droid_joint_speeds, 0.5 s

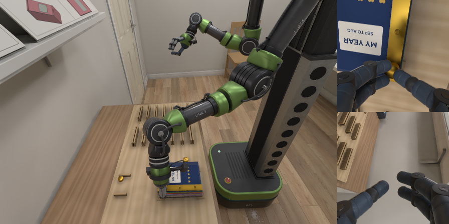R joints 23 -10 127 35 -99 -56, 500 -193 1128, 70 68 -21, 15 15 98, 11, tips 0 -14 145, 12 14 147, -12 14 147. L joints 25 25 61 -31 -74 -109, 561 491 882, 0 -13 -99, -1 99 -13, 3, tips 0 9 142, 12 -10 146, -12 -11 146. Torso joints 754. Base. Camera 505 800 1452, 4 -79 -62, -100 0 -7

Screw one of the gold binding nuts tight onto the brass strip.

[0.00, 0.00, 0.00, 0.00, 0.00, 0.00, 0.91, 0.000, 0.000, 0.000, 0.000, 0.000, 0.000, 0.000, 0.000, 0.000, 0.08, -0.10, 0.16, 0.62, 0.41, -1.41, 1.00, 0.000, 0.000, 0.000, 0.000, 0.000, 0.000, 0.000, 0.000, 0.000, 0.000, 0.000, 0.000, 0.000]
